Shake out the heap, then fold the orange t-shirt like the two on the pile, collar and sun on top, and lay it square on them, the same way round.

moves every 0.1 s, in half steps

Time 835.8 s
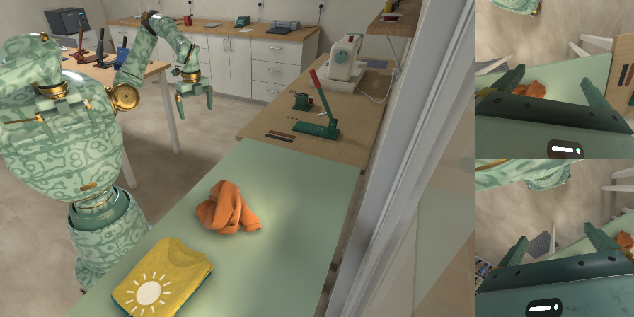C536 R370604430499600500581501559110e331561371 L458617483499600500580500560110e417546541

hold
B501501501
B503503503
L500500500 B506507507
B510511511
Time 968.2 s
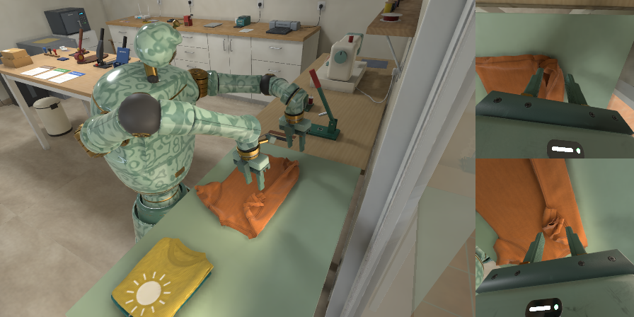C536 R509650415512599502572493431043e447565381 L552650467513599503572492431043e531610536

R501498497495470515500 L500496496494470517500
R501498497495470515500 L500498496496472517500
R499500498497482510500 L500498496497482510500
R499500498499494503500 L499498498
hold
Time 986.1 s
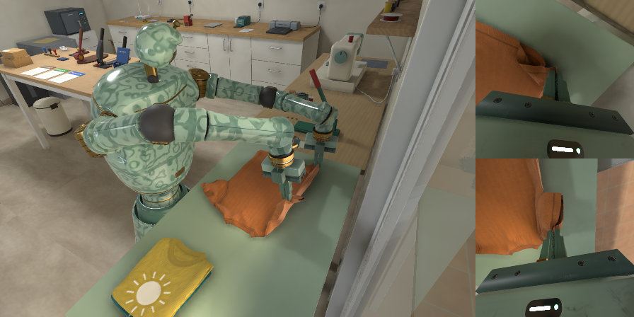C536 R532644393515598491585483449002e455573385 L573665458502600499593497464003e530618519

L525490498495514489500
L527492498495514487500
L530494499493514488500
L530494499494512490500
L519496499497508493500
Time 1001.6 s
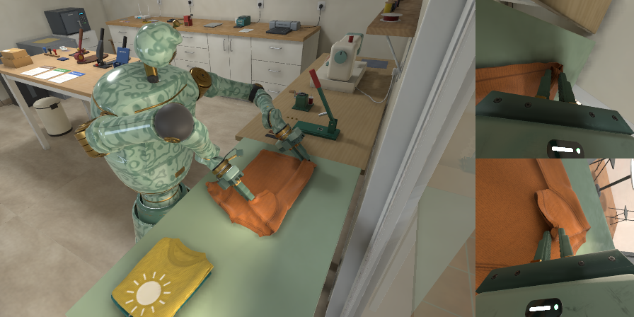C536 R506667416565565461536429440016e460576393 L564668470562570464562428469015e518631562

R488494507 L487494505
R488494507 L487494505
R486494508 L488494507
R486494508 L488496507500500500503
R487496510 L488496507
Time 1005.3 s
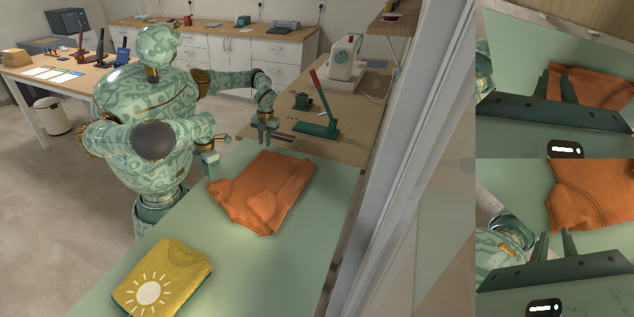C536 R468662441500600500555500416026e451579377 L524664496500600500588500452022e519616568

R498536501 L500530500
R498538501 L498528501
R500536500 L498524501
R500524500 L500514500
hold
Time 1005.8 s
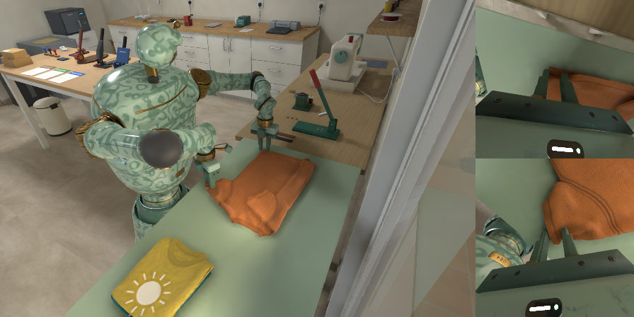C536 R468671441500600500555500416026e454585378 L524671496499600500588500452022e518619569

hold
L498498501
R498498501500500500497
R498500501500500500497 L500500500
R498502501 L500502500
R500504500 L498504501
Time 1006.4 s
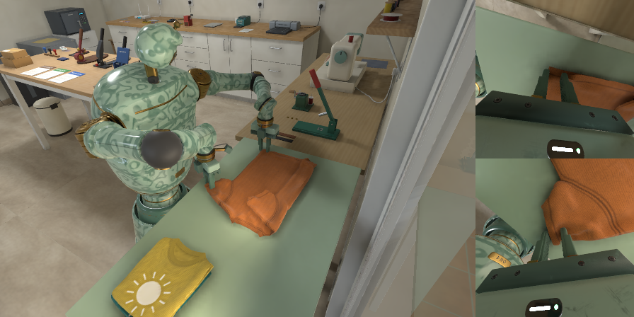C536 R468671441500600500555500416023e454585378 L524671496500600500588500452022e518619569

R500504500 L498504501
L498504501
R498502501 L500504500
R500504500 L500504500
hold
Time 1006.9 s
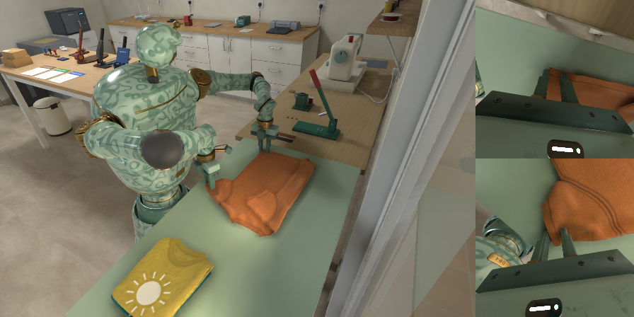C536 R468672441500600500555500416023e455585378 L524672496500600500588500452022e518619569

L498504501
hold
hold
R500502500500500500490 L500504500500500500490
R500502500500500500490 L500504500500500500490
R498502501502500499490
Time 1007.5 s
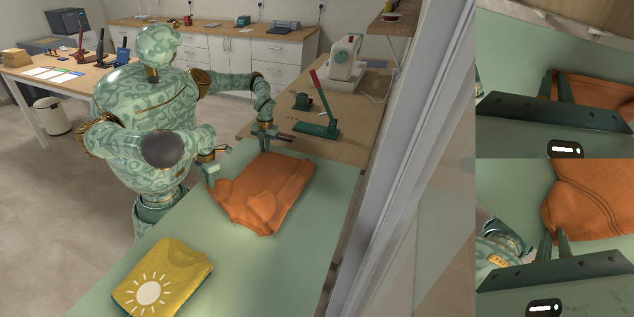C536 R468672441501600500555499416013e455585378 L524673496500600499588499452013e518619569

R498502501
R498504501501500502493 L498502501501500502494
R500504500501500502493 L498504501501500502494
L498504501500500500495
R498502501
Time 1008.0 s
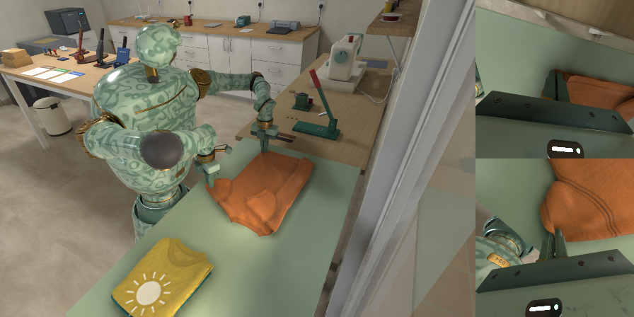C536 R468672441500600500555500416004e454585378 L524672496500600499588499452002e518619569

hold
hold
R500504500
hold
hold
R498502501
hold
R500504500
hold
hold
R500502500
hold
hold
R498504501
hold
hold
R500502500
hold
R500504500
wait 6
R500502500
hold
hold
R498504501
hold
hold
L498506501
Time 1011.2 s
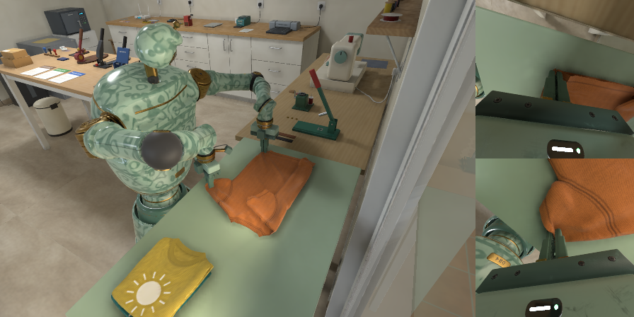C536 R468672441500600500555500416004e454585378 L524673496500600499588499452002e518619569

R500502500 L498504501
hold
R500504500
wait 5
R500502500
hold
hold
R498504501
hold
hold
hold
hold
R500502500
hold
hold
R503482497503494501500 L500494500502500504500
R509464494506490504500 L501484497503500507500
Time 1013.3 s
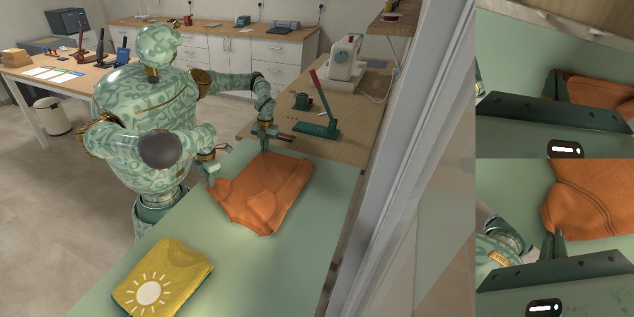C536 R468669440500600501557501418004e454584377 L524672496499600500588501452002e518619568

R511456491508488503500 L503480497505500507500
R515456490508486503500 L504480498504498505500
R517462489508486503500 L506480498504498505500
R519466488508488503500 L505482496503500507500
R522470485508488503500 L506486493503500507500
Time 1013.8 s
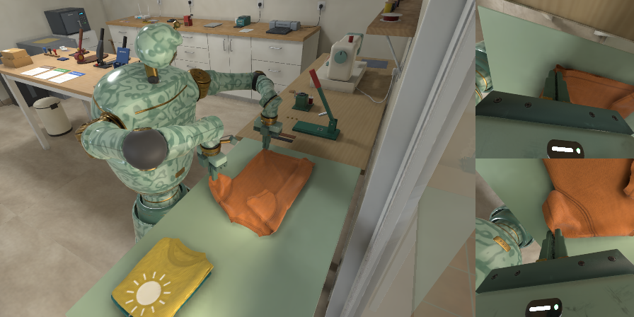C536 R473659437496600509566510426004e448580371 L525667495493600504588508452002e521617565

R524474484510486503500 L507488495501500508500
R527476482510486503500 L507488495502500510500
R531478481510486503500 L509488494503500512500
R536478481510484503500 L510488494502502510500
R537480479509484501500 L510490494500502511500
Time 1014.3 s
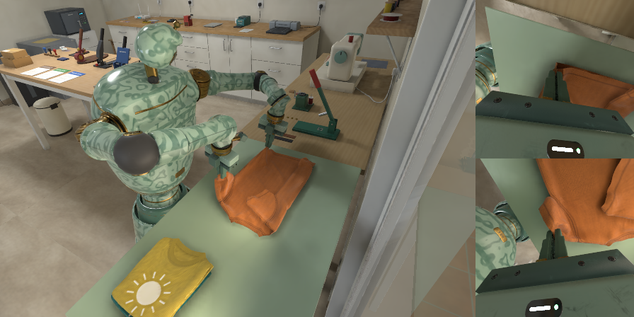C536 R481653432491598518576518437004e444580368 L528664493483598506586517452002e523616562

R537484479509486501500 L510492494500500511500
R536488477510486503500 L510494494502500510500
R537492479509484501500 L510496494502500510500
R535498479509484501500 L510498492502500510500
R533502480509484501500 L511498491503500512500
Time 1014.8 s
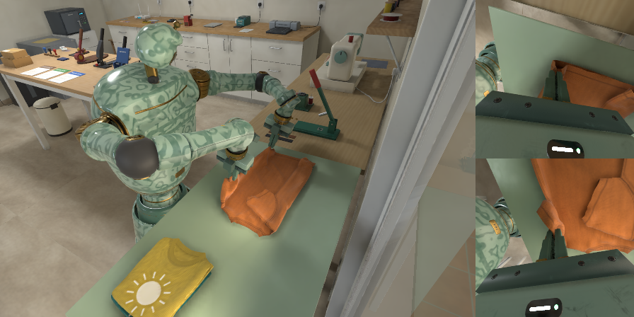C536 R491651426487596525583525451004e444582367 L531662491473596507584527453002e525615557

R534506478511486500500 L512500493501502513500
R534510478511486500500 L512502493500502511500
R534514478511484500500 L512502493502502510500
R535514479510484498500 L511502491502500510500
R535516479510484498500 L512502493502500510500
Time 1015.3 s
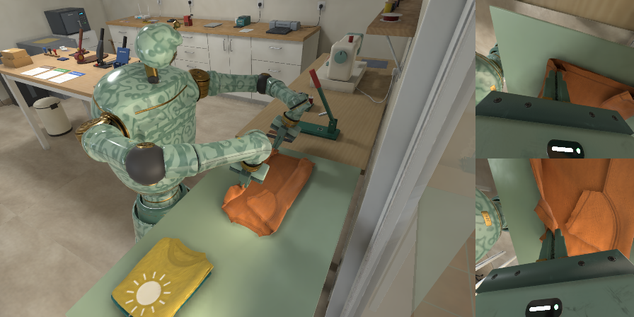C536 R501654420483593533590529466004e448588369 L535663489463593509580536452002e527615552

R533516480511484500500 L510504494501502513500
R529518482511484500500 L510504494501502513500
R529520482508486499500 L512506493502502510500
R528524484508488499500 L510508494503500507500
R526526485509488501500 L510512494501502508500
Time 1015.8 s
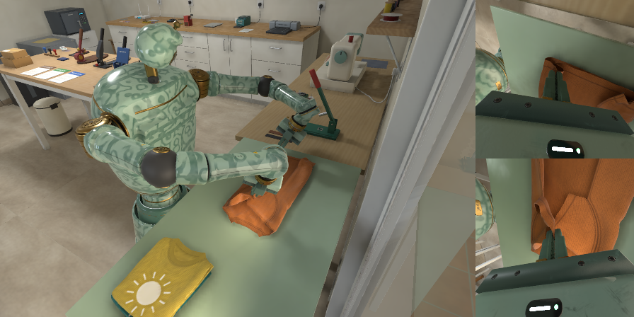C536 R508659415478590539593531480004e453595373 L538665487455589511576544452002e529616546

R526530485508488499500 L510516494501502508500
R526532485508488499500 L509518494501502508500
R523530487506488500500 L509516494501500508500
R512518493 L505510496502500506500
R504506498502498499500 L500504500
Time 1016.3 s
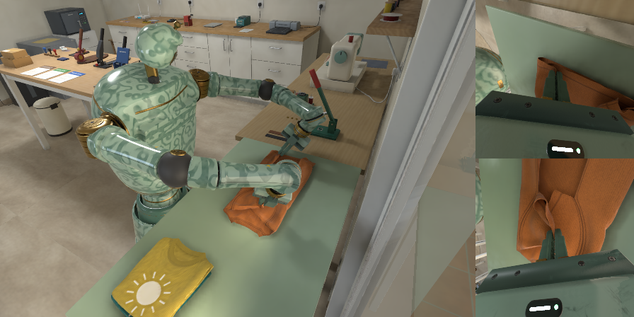C536 R515667412474587542594532491004e459602381 L540669486449585513572551452002e530618540

hold
hold
hold
R504498498499500498500 L507498495
R507498497 L512498493
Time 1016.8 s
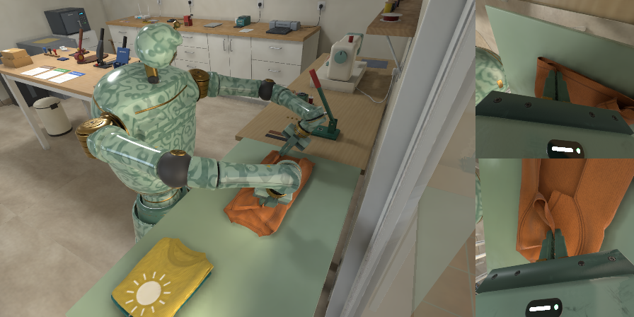C536 R515666411475587543595532492004e459602381 L541669485449585513572551452002e530618540

R509500496500498496500 L515498490499500498500
R509500496 L516498491
R509498496501500497500 L513498490
R509498496501500497500 L513498490499500498500
R509498496500498496500 L516498491
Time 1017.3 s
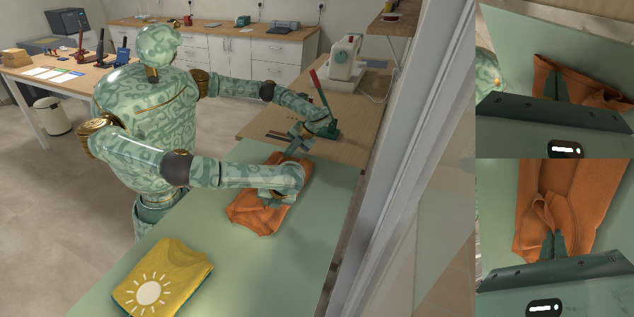C536 R518666410477587543595529493004e460603383 L545669483450585512572550452002e531618535

R509500496500498496500 L516498491497500499500
R509500496 L513498490
R509498496501500497500 L511498491499500498500
R506498500 L507498495
hold
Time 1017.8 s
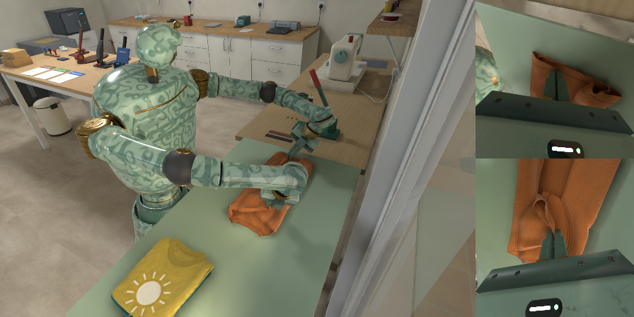C536 R520666409479587543596527494004e461604385 L549668480450586511573548451002e531617531

hold
hold
R496502500499498498506 L501500502500500500510
R494504500501498497512 L501500502500500500514
R497504499501500497500 L502500499
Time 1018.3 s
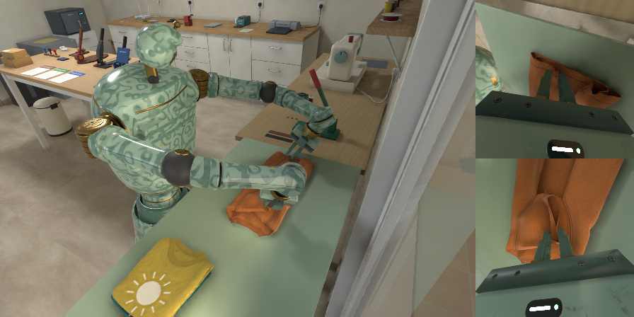C536 R520667409479588544597526494016e461604384 L549669480451586511573548451016e531617531

R505502496498502496500 L505498496499500498500
R509498496496502495500 L509496494498500496500
R513498495495502493500 L510496494498500496500
R513498495495502493500 L510498494498500496500
R515498494498502494503 L512500493
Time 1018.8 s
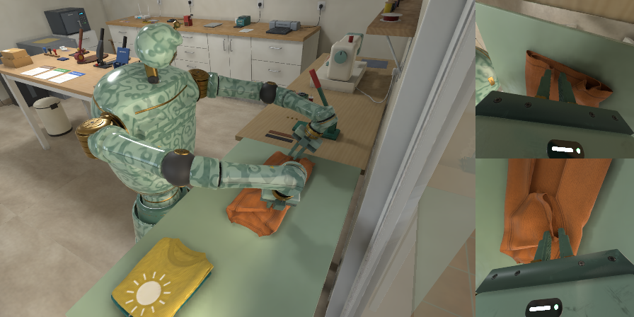C536 R523667408484590541597521492016e461603384 L551668479453587510574546451016e531617529

R519496494498502494500 L516500491497498497500
R519498494498502494500 L516498491
R512498497497502497497 L509498494499500498500
hold
R498498501499500498500
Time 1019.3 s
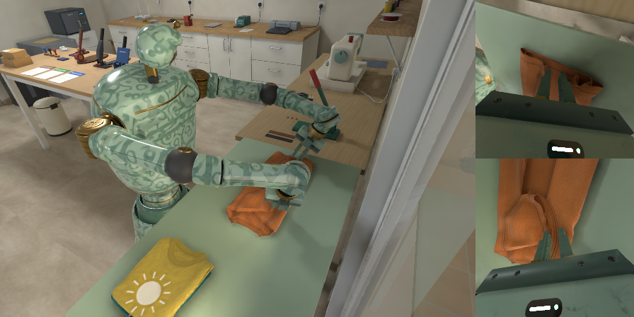C536 R526667407487591539598518490016e462604387 L554668477454588509575544451016e531617526

hold
hold
hold
R495472493491510499504 L503472497493506488504
R490446485481522497507 L505446491486510476506
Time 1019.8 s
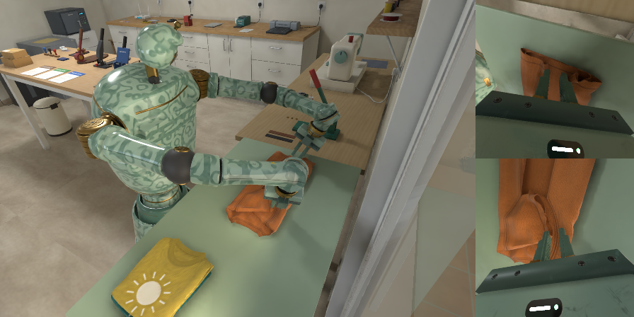C536 R526663406490593536597516484023e461602384 L555665476460591507576538447022e531617528

R482438482479528496500 L503438486482514473500
R478448483482530499500 L502448484484516476500
R477458481490532502500e468452470 L504458483487522484500
R474462483494532502500e466460469 L503462481488526487503
R469462482495534504500 L500460478489528489500
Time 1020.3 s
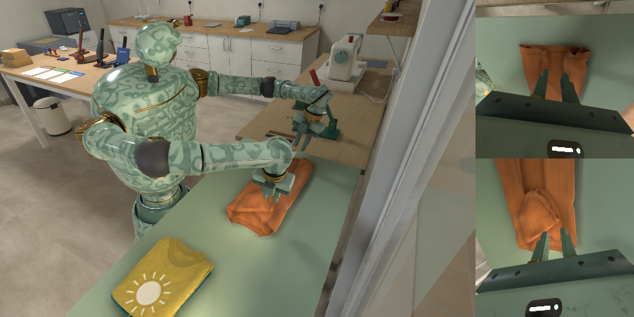C536 R519651401499597525588513455023e452587373 L556652472477597500568516429025e532612533

R466466481497534503504 L498464475489528489500
R465466482497534503500 L498464473489530489500e500500485
R460466482497536503500 L497466471489528489503
R456468481498536505500 L496468469489528489500
R453472480498534505500 L497470467488528487500
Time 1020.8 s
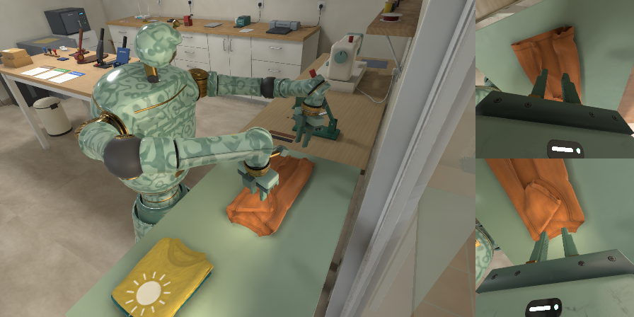C536 R510643397503597522571514431027e440580365 L556644465485599496550504413028e532611528

R451474481495534504500 L496472465488528487500
R447474481495534504504 L495474461489528489500
R444478479498534505500 L494476459489528489500
R442482478498534505503 L493480455489528489504
R437484478495534504500 L494484453488528487500
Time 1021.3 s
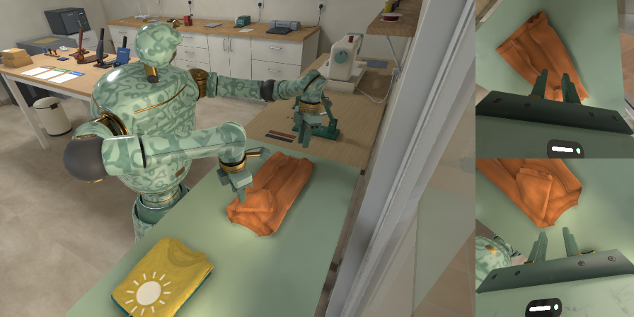C536 R494637391506598517541513410031e426575357 L554637452494599488522489403032e532612521

R435486477495536504500 L493486451488528487505
R430490477497536503500 L492490449489528489500
R433494478497532503500 L493494451491526489500
R458498487499518503500 L494496470494516491500
R486498497499506503500 L498498490497506497500
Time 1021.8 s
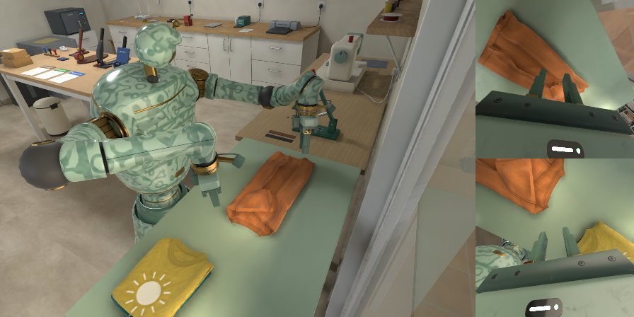C536 R479635386508599513517511402031e409574352 L553635441499598481500481402033e530615512

hold
hold
B500499500
B503493500
B507483500
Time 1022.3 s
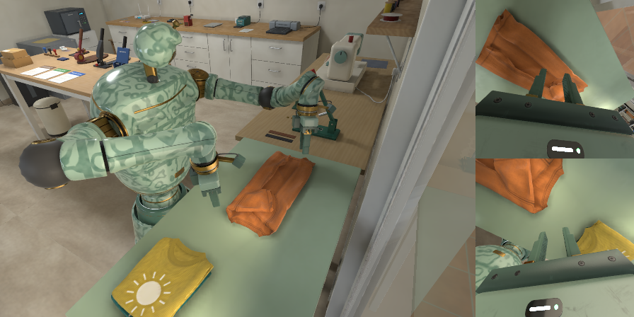C536 R479635384507599512517510402031e410573351 L553635440499598480500480402033e530615510

B511472500
R498502494 B514463500
B516458500
B516458500
B514463500
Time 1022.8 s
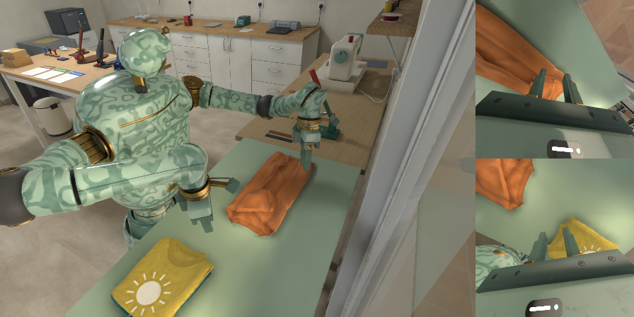C536 R476635362507599512517511402031e406573330 L549635417499598480500480402033e526615490

L499498503 B511471500
B507482500
hold
hold
hold
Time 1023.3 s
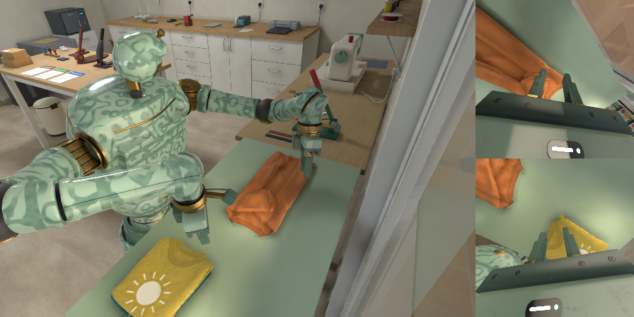C536 R475635356507599512517511402031e405573321 L548635411499598480500480402033e525615481

hold
hold
hold
hold
R502504532497510499503 L494504496502506499500
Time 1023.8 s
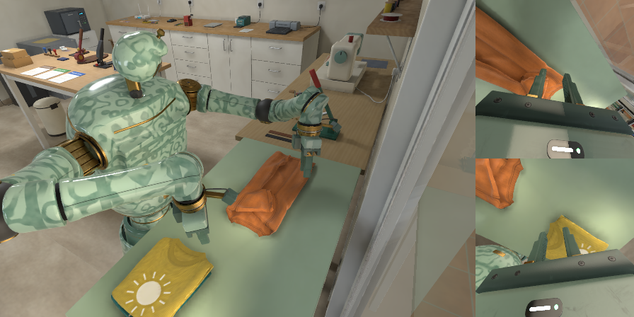C536 R475635356508599512516510402031e405573321 L548635411499598481499480402033e525615481

R504510563495520498500 L489510489504512498500
R506514573493522499500 L484514487505514496500
R508516572493522499500 L481516486505514496503e499496492
R508518568492522497500 L477518481506514498500
R507520566492524497500 L476518479506512498500
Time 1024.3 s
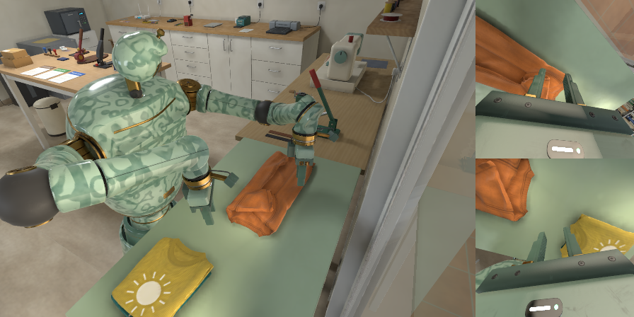C536 R477640375511599502495502400034e417571327 L543640406499599486486486402036e524615478

R509520565495524498500 L476520477503512497500
R512522562495522498500 L473522476503514497500
R513524559495522498500 L471522475506514498500
R514524557495524498500 L470522473506514498500
R514526555496524495500 L467526472506518498500
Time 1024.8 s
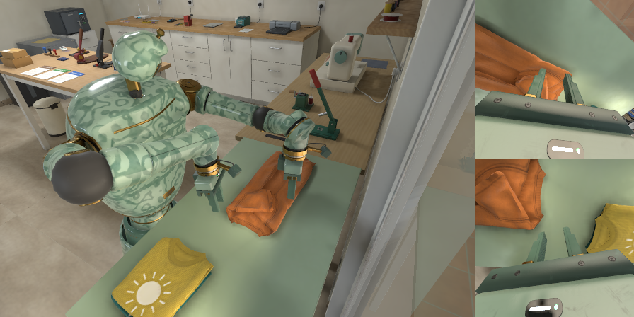C536 R481646391512599493473497404034e433570337 L535646399500600490473491404036e521618471

R515528554500522494503 L462528470507520497500
R517530553501522493500e547512541 L458532465508522499500
R518534551501524491500 L453534463508524499500
R520536548501524491500 L450536462508524499500
R517534543501522493500 L452534461508522499500e476506458
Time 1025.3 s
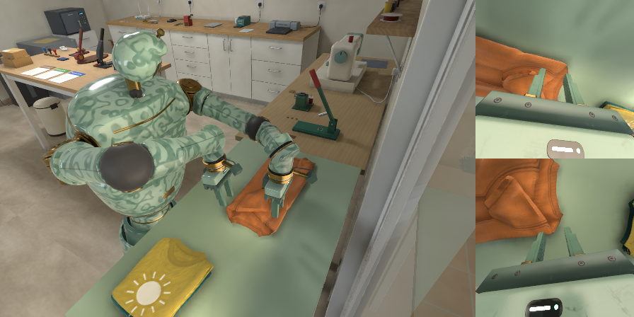C536 R486656404517598490453499412037e447575349 L523656390500600498453499412036e516622461

R511522526500514496500 L468522474506514500500e488498475
R504508509501504497500 L488506492
hold
hold
R497514499 L498514501
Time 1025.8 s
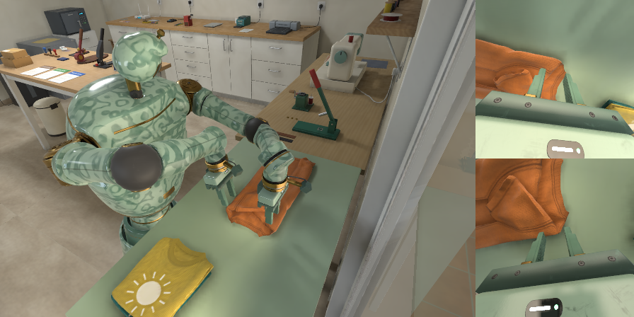C536 R488658406518598489449500414037e450577352 L521657388500600500449500414036e514622457

R497530499 L497532499
R499536498 L497540497
R499536498 L497538497
R498536501 L495538498498500501500
R497534499 L495534498
